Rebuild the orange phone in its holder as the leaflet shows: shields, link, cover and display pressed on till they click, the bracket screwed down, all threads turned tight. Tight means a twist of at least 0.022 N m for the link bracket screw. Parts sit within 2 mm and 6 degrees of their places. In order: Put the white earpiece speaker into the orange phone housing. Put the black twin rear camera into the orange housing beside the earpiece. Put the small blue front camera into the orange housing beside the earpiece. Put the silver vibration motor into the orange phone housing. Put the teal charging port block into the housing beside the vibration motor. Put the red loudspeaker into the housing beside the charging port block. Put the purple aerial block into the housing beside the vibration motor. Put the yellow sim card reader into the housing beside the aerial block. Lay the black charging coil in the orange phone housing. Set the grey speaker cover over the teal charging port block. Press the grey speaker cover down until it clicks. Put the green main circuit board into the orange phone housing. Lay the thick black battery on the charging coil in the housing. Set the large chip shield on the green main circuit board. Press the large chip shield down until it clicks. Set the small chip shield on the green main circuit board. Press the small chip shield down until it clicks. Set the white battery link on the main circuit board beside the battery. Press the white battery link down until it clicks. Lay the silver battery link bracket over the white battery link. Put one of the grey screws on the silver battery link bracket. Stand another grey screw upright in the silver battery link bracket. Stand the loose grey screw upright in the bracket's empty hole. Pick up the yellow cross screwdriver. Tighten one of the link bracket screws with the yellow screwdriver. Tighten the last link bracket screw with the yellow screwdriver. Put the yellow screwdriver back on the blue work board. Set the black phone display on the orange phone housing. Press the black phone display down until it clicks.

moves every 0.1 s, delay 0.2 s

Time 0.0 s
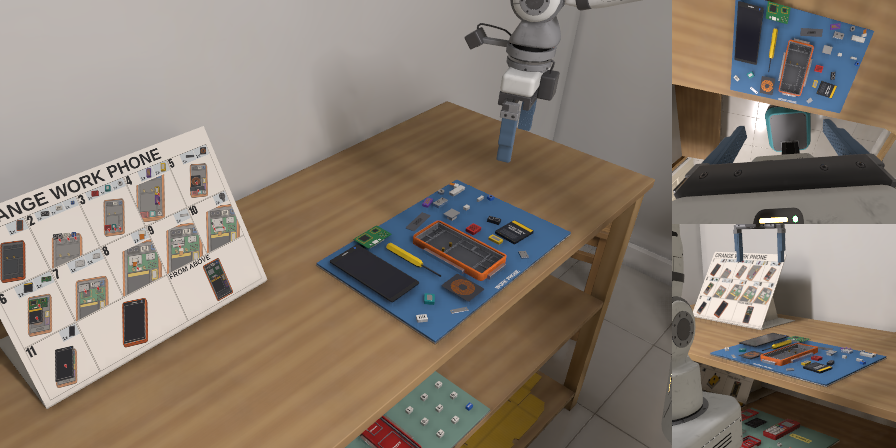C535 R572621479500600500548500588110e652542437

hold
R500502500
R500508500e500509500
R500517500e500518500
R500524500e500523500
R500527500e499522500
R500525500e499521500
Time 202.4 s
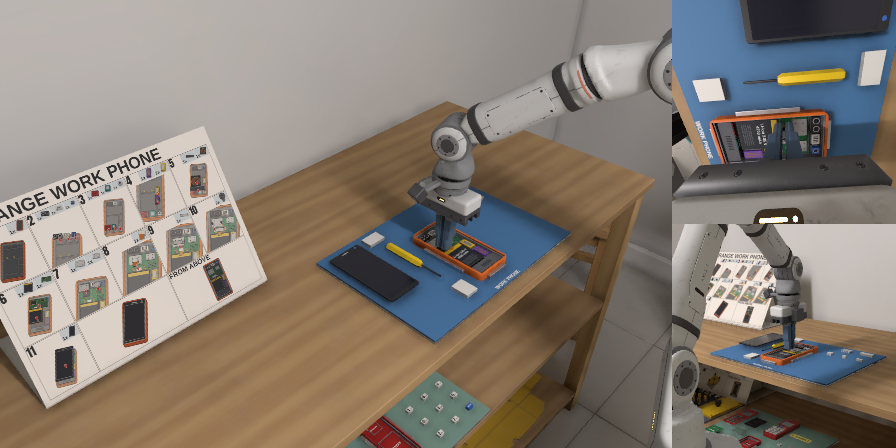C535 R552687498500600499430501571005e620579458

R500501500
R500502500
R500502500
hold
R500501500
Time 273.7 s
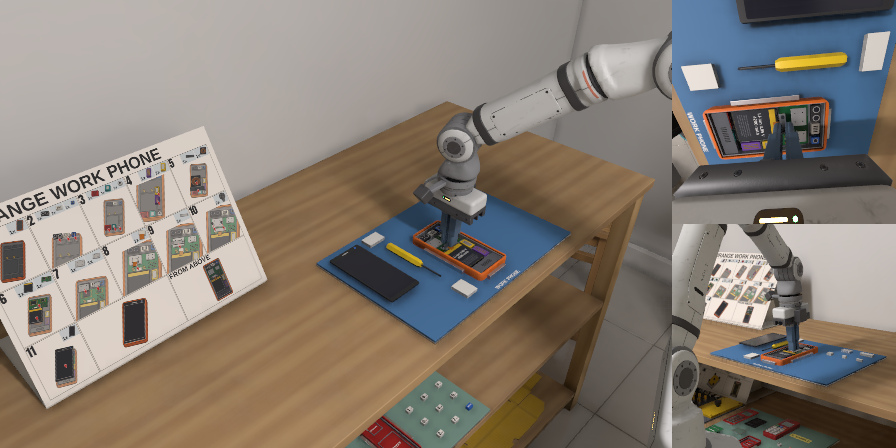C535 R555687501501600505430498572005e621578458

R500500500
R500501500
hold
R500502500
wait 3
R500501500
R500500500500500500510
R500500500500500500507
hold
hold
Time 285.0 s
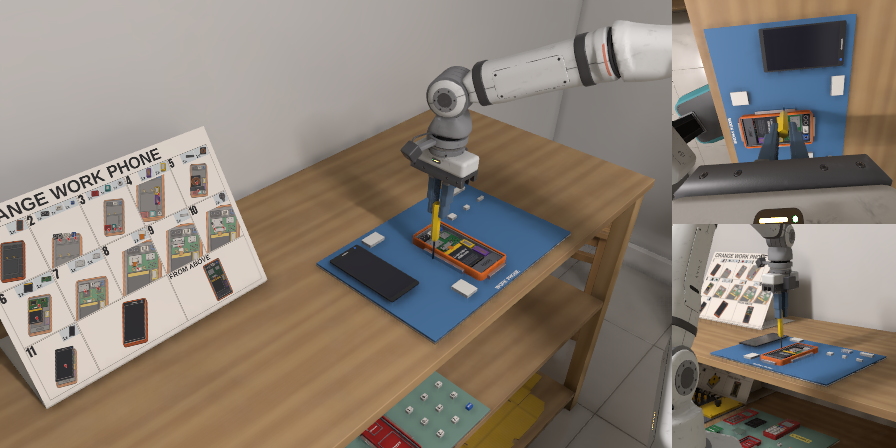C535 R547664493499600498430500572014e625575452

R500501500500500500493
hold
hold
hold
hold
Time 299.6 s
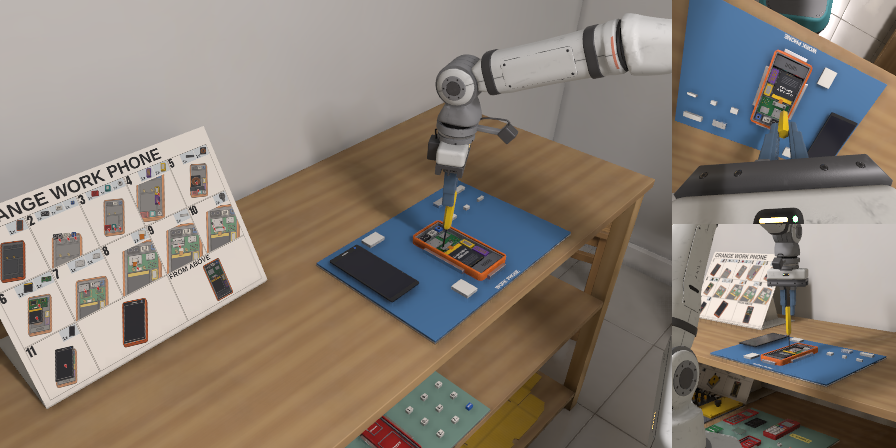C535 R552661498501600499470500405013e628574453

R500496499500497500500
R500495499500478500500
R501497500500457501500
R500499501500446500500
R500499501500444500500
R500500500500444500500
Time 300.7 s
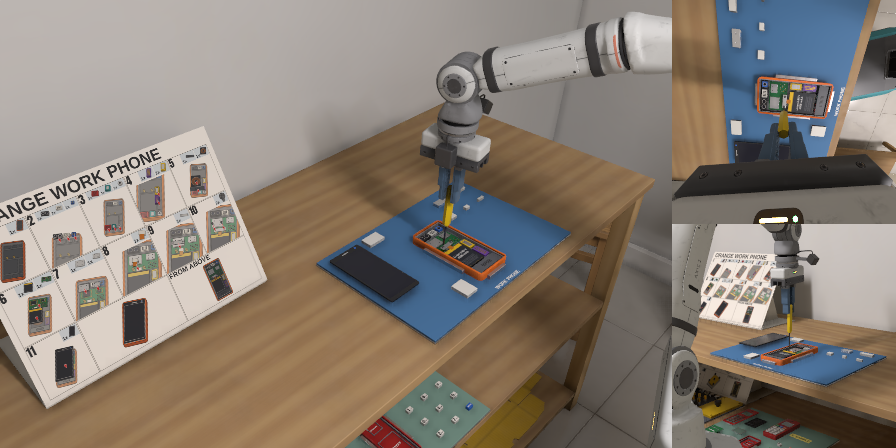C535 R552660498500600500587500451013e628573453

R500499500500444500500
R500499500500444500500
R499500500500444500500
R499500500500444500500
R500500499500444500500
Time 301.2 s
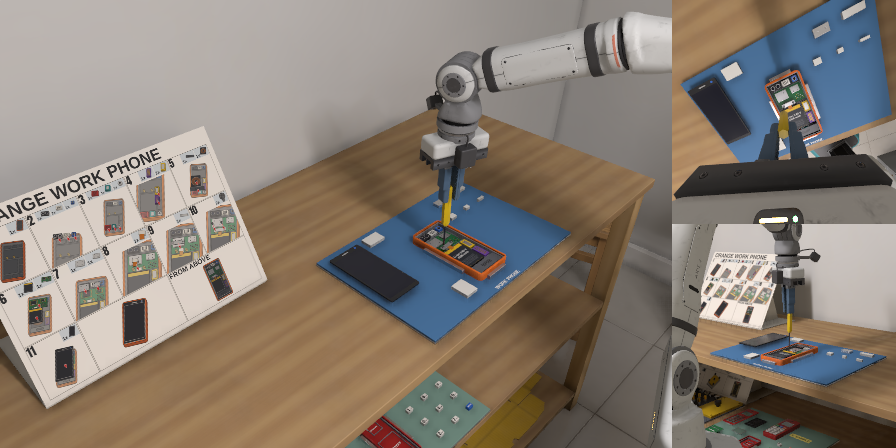C535 R552660498500600500581500559013e628574453

R500500499500444500500
R500499500500444500500
R500499500500444500500
R500500499500444500500
R500500499500444500500
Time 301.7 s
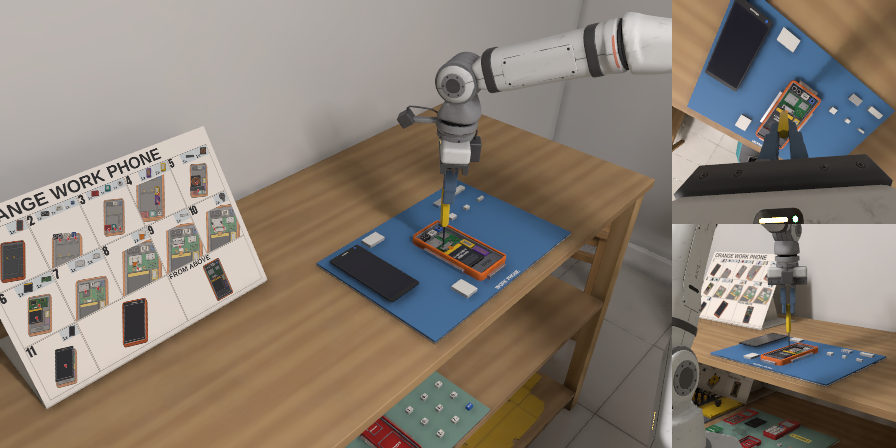C535 R552660498501600500490500600013e628574453

R501500500500444500500
R501500500500444500500
R501499500500444500500
R500499499500444500500
R500500500500444500500
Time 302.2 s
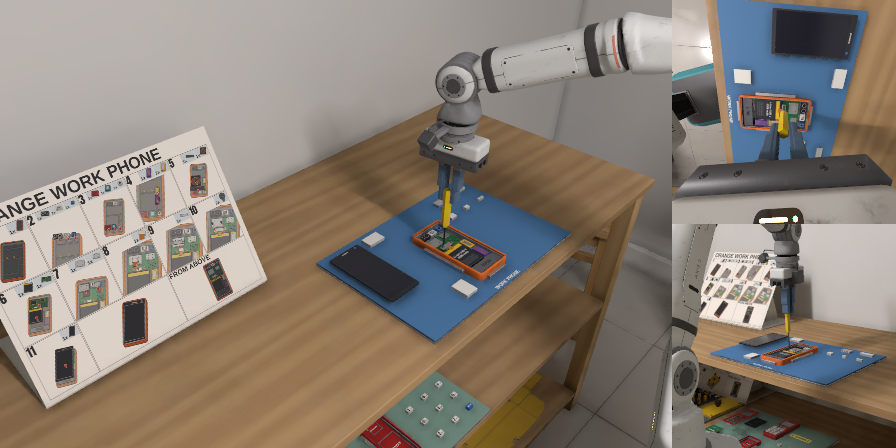C535 R552660498501600500409501542013e628574453

R501500500500444500500
R501500500500444500500
R501500500500448500500
R500503500499467500500
R500506500
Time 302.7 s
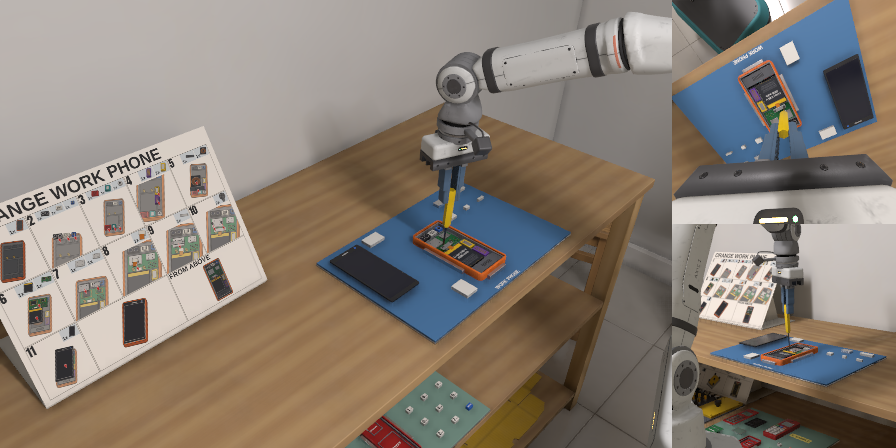C535 R552660498501600500412501452013e628573452

R500505500500498500500
R500503500500504500500
R500503500500523500500
R500503500500544500500
R500503499500555500500
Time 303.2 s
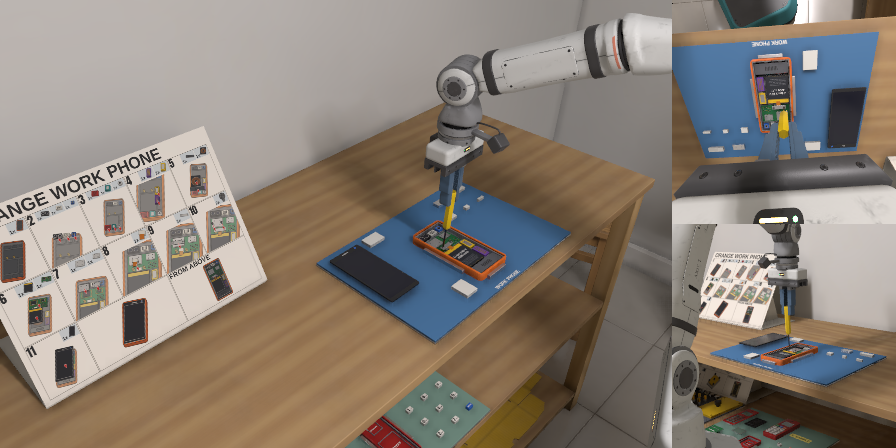C535 R552661498500600500426500433013e628574453

R500503500500557500500
R499503500500557500500
R499503500500557500500
R499503500500557500500
R500503500500557500500
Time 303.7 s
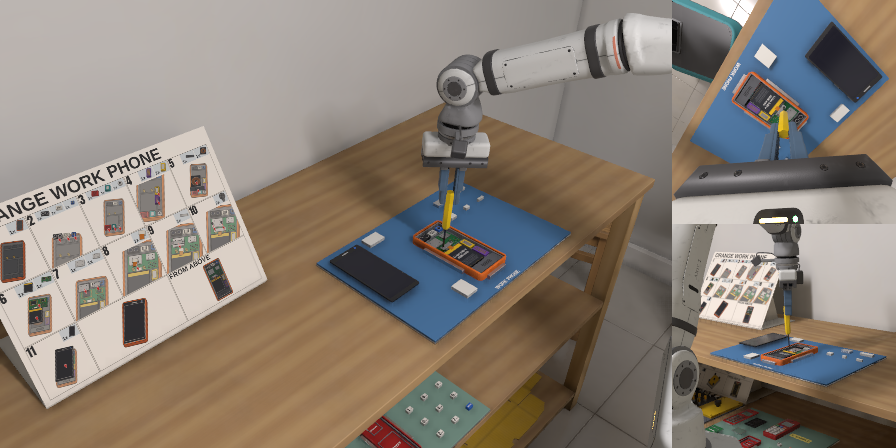C535 R552661498500600500403500525013e628574453

R500503500500557500500
R500503500500558500500
R500503501500558500500
R500503501499557500500
R500503501500557500500
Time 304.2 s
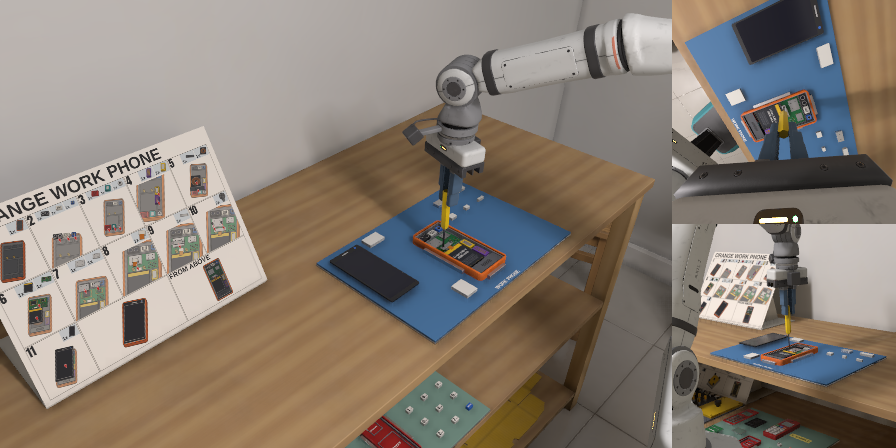C535 R552661498500600500473500596013e628574453

R500503500500557500500
R500503500500557500500
R500503500500557500500
R500503500500557500500
R500503500500557500500
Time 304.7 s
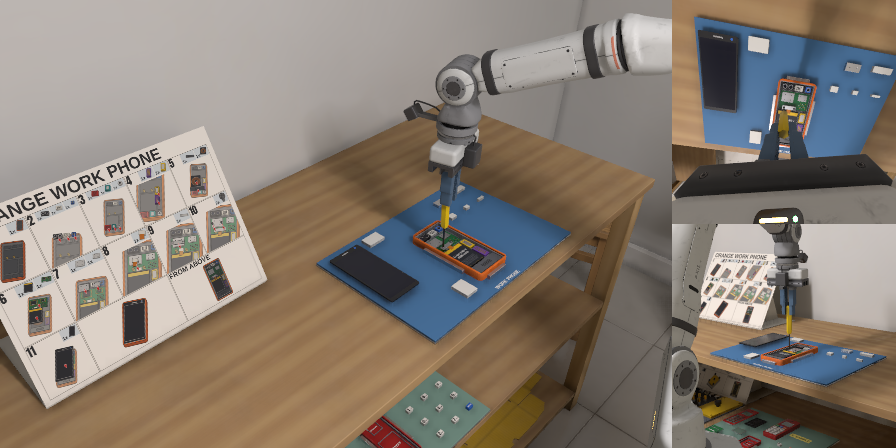C535 R552661498500600500569500573013e627574453

R501503500500558500500
R501503500500558500500
R501503500500557500500
R501503500500557500500
R501503500500557500500
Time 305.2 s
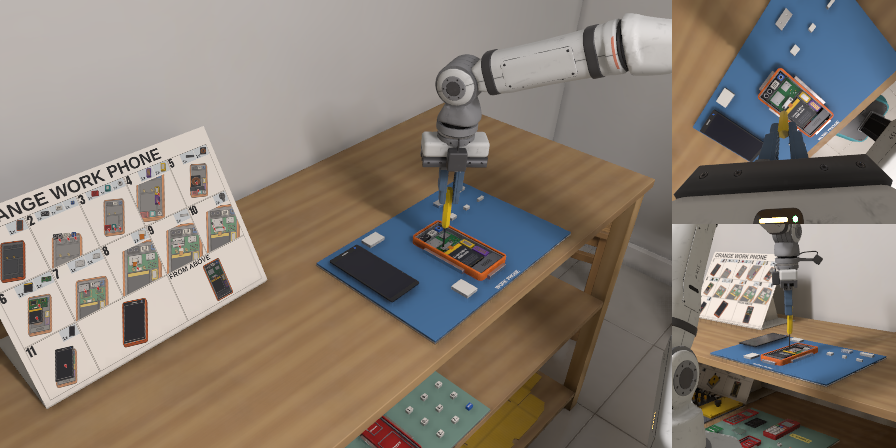C535 R552661498500600500597500477013e628574453

R500503500500557500500
R500503500500557500500
R500503499500554500500
R500503499500534500500
R500503500500513500500
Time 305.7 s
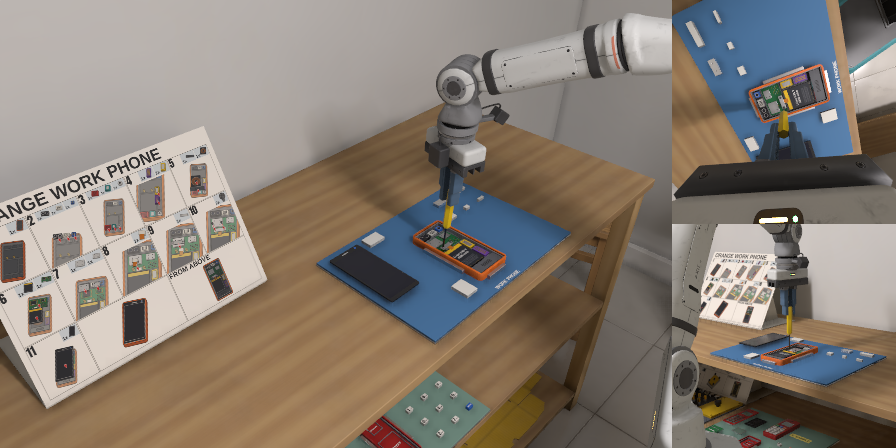C535 R552661498501600500540499408013e628574453

hold
hold
R500503500500524500500
R500503499500543500500
R500503500500533500500
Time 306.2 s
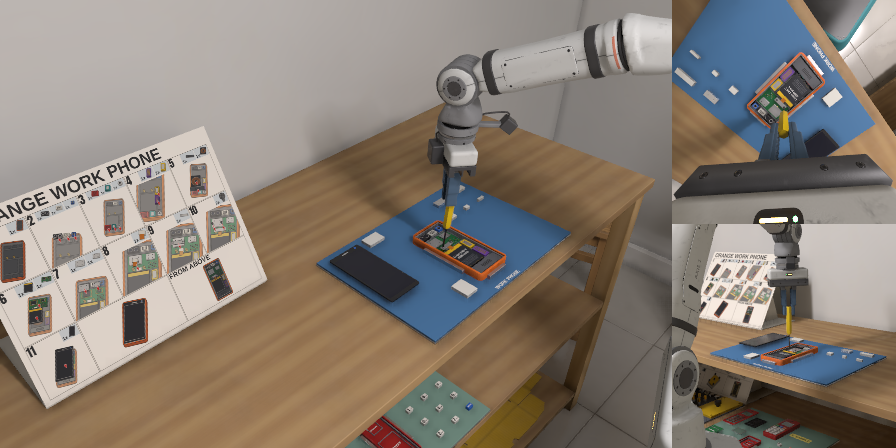C535 R552661498500600500511500401013e628574453

R500503500500513500500
hold
hold
R500499500
R500496500500497500500
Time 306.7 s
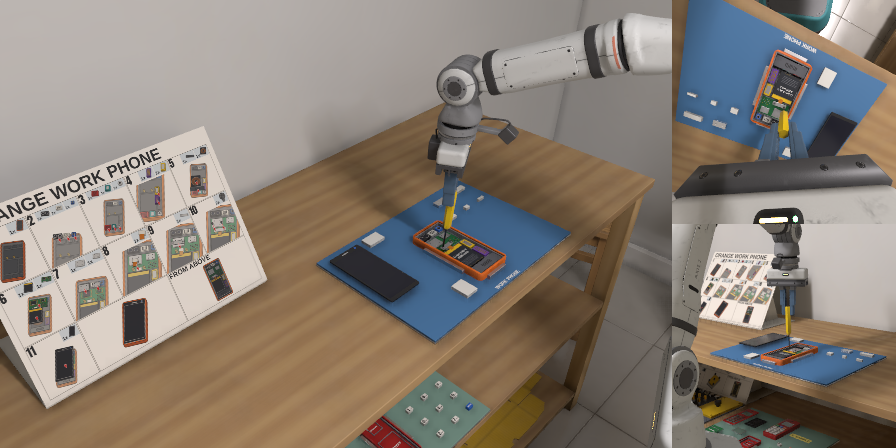C535 R552661498500600500470500405013e628574453

R500496500500478500500
R500497500500456500500
R500499500500446500500
R500500500500445500500
R500500500500444500500
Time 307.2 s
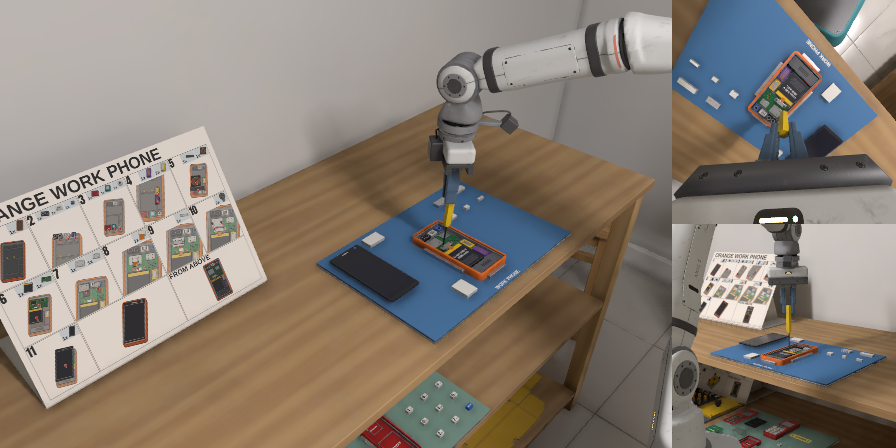C535 R552660498500600500512500401013e628573452

R500500501500444500500
R500500501500444500500
R500499500500444499500
R500499500500444499500
R500500500499444500500
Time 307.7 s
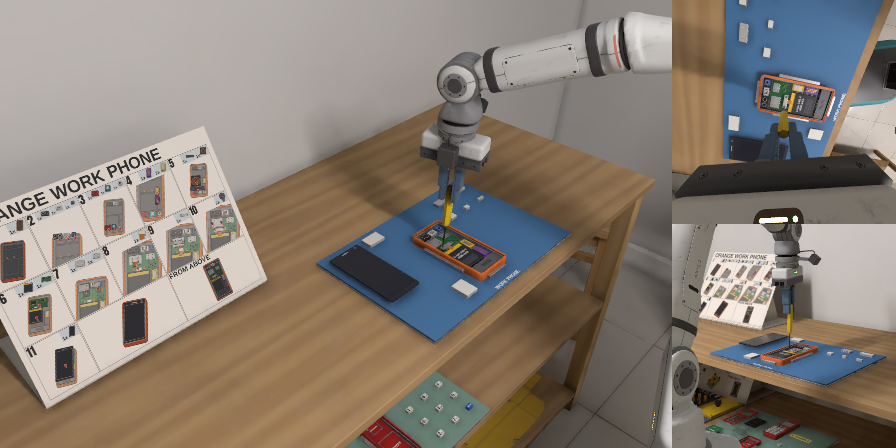C535 R552660498500600500595500470013e628573453

R500500500499444500500
R499500500500444500500
R499500500500444500500
R500500500500444500500
R500499500500444500500
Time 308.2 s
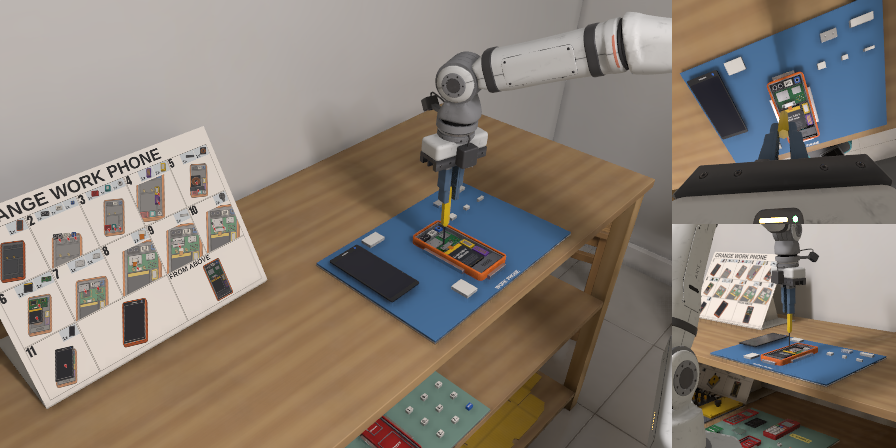C535 R552660498501600500574500567013e628574453

R500499499500444500500
R500500499500444500500
R500500499500444500500
R500499500500444500500
R500499500500444500500
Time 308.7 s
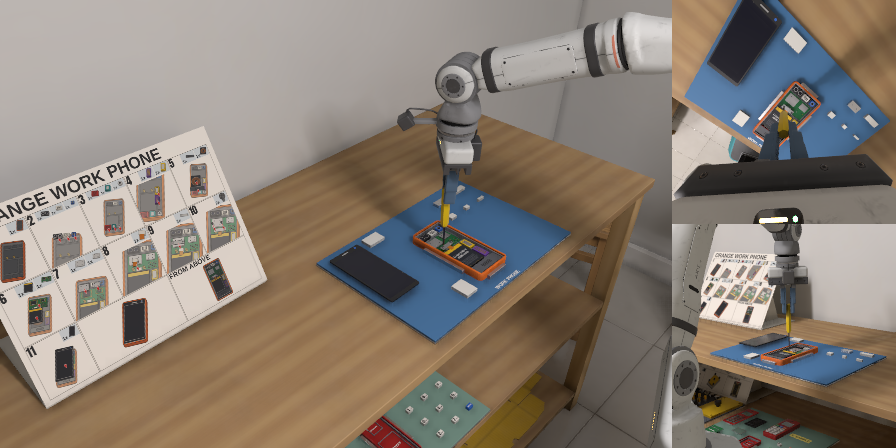C535 R552660498501600500491500600013e628574453

R501500500500444500500
R501500499500444500500
R500500499500444500500
R500500500500444500500
R501500500500444500500
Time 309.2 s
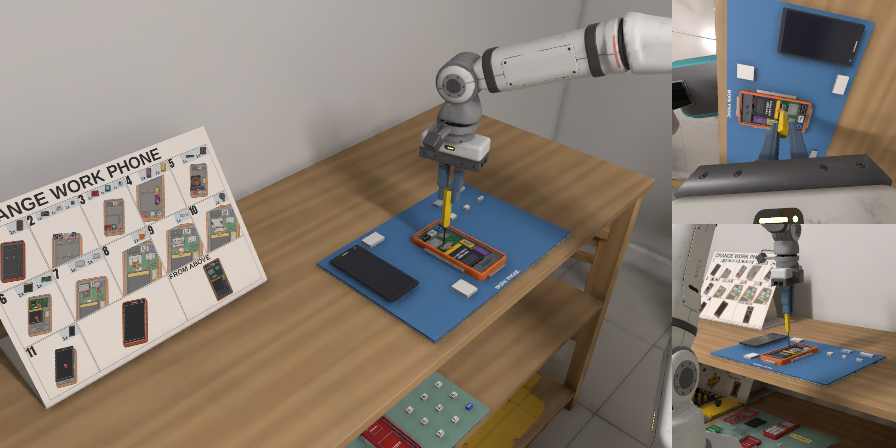C535 R552660498501600500409501542013e628574452

R501500500500444500500
R501499500500444500500
R500500500499448500500
R500503500499467500500
R500507500500488500500
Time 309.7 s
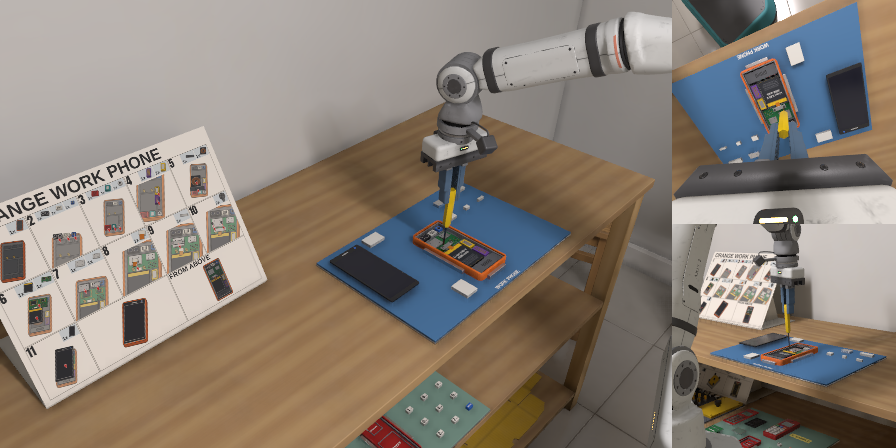C535 R552660498500600500417500444013e628573452

hold
R501504500500504500500
R500504500500523500500
R500504500500544500500
R500504500500555499500
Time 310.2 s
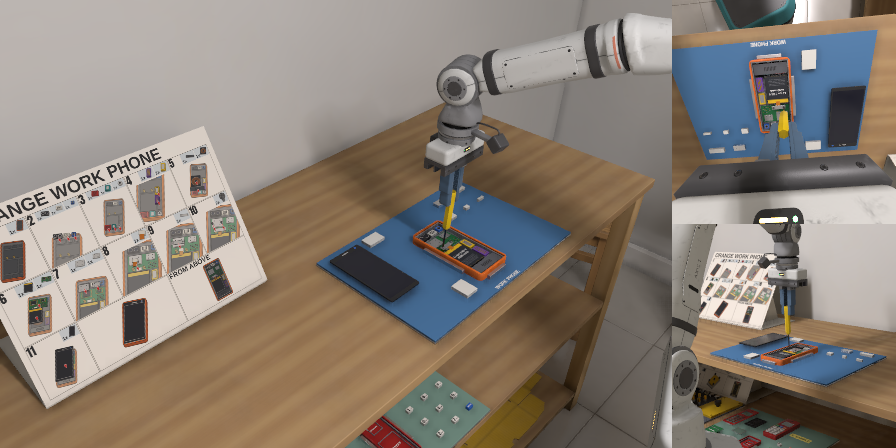C535 R552661498500600500426500433013e628574453

R500504500500557499500
R500504500500557499500
R500504500500557500500
R500504500500557500500
R500504500499557500500
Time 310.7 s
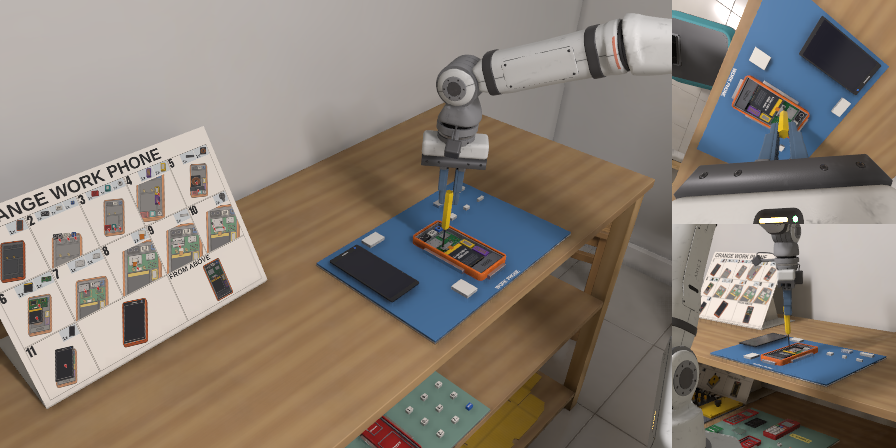C535 R552661498500600500406500535013e628574453

R500504500499557500500
R500504500499557499500
R500504500500557499500
R500504500500557500500
R500504500500557500500
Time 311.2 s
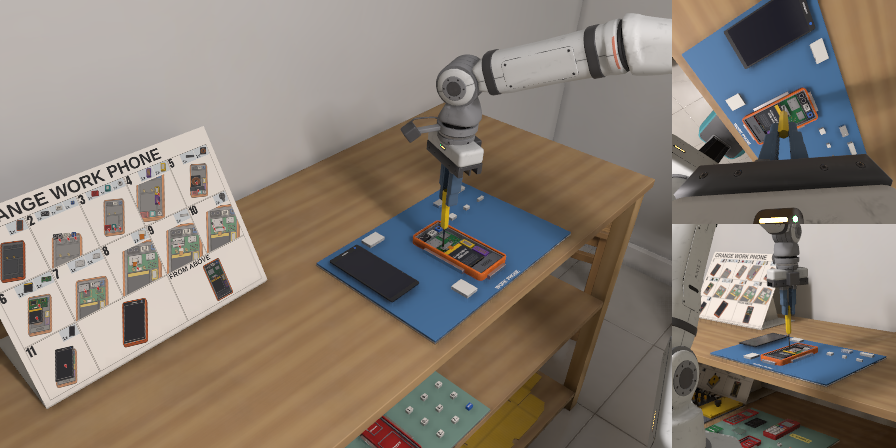C535 R552661498500600500482500598013e628574453

R500504500499557500500
R500504500499557500500
R500504500500558500500
R500504500500558500500
R500504500500557500500
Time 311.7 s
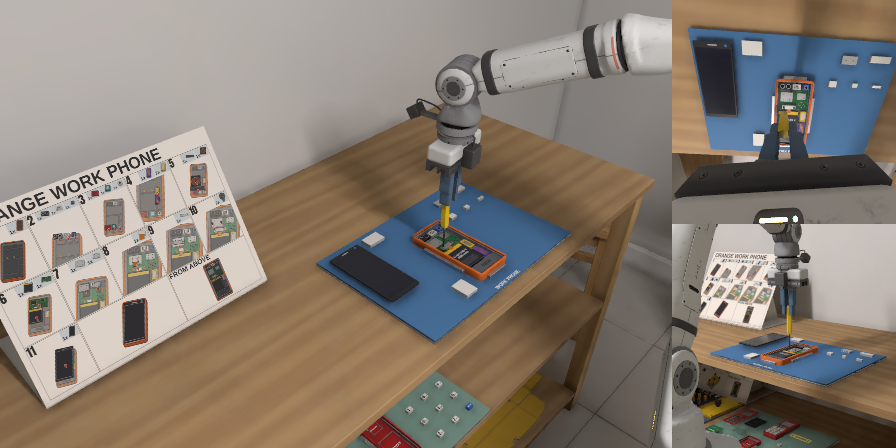C535 R552661498501600500569500573013e627574453

R500504500500557501500
R500504500500557501500
R500504500500557501500
R500504500500557500500
R501503500500557500500
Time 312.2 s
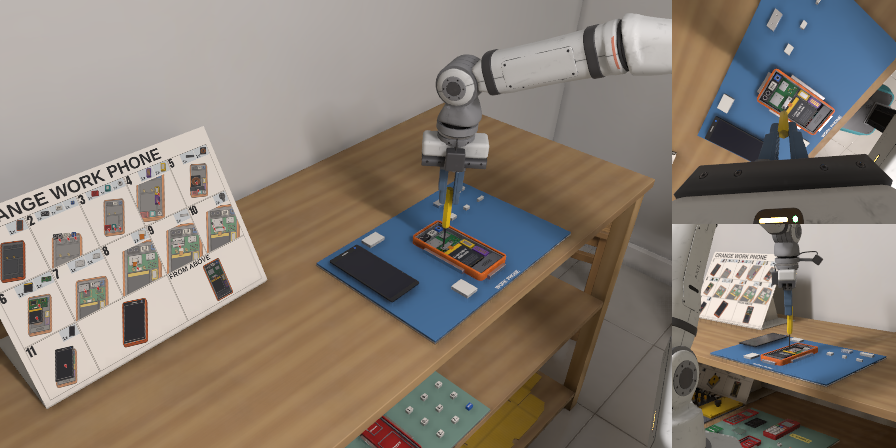C535 R552661498500600500595500467013e628574453

R501503500500557500500
R501503500500557500500
R500503499500554500500
R500503499500534500500
R500503500500513500500
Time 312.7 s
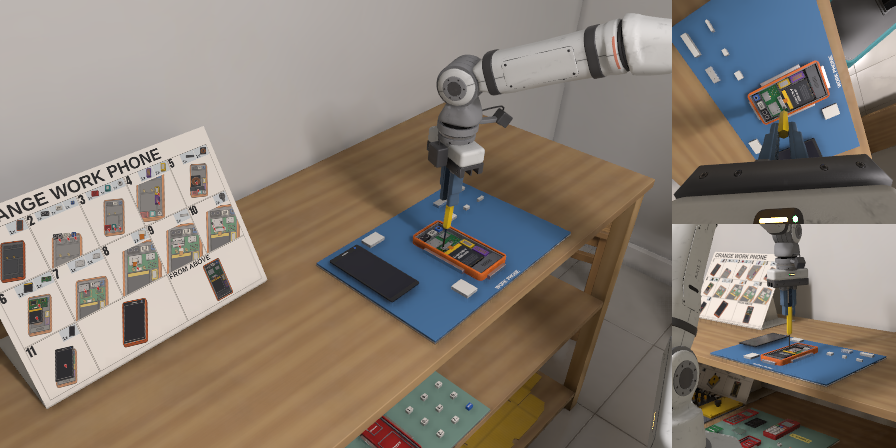C535 R552661498500600500522500402013e628574453

hold
hold
R500503500500524500500
R500503499500543500500
R500503499500533500500
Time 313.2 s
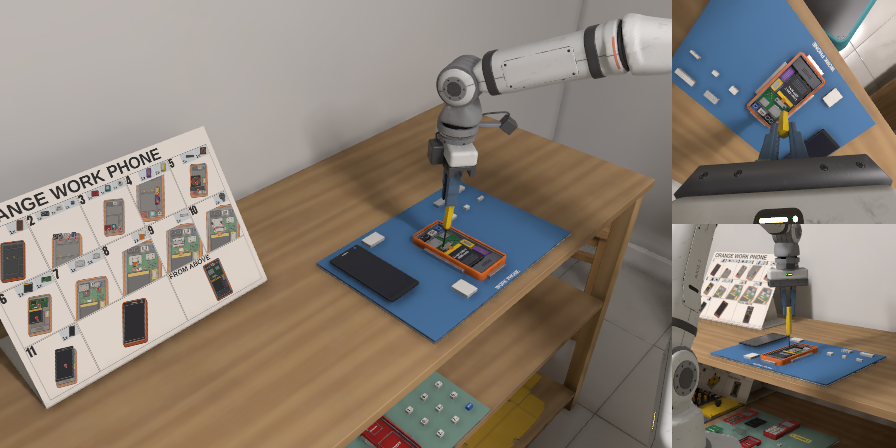C535 R552661498500600500498500400013e628574453

hold
hold
hold
R500498500
R500495500499497500500
R500494500500478500500
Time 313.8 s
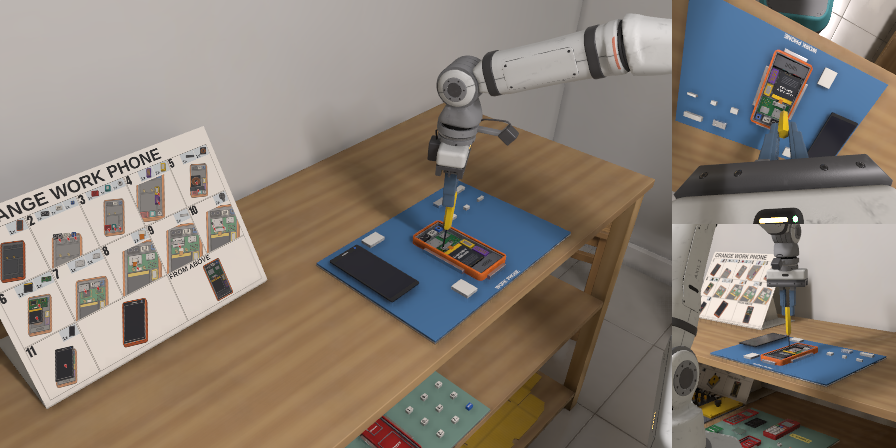C535 R552661498500600500470500405013e628574453

R501497500500457500500
R500499500500446500500
R500500501500444500500
R500500501500444500500
R500500500500444500500
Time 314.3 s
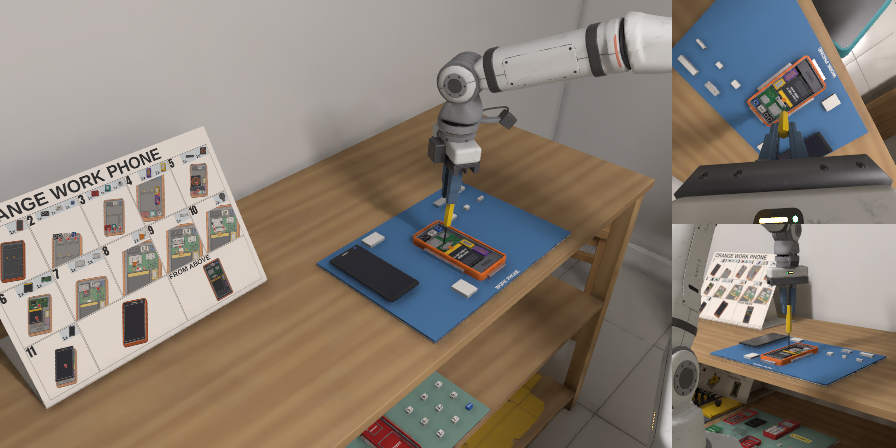C535 R552660498500600500532500405013e628573452

R500500500499444500500
R500500500500444500500
R500500501500444500500
R499499500500444500500
R499500500500444499500
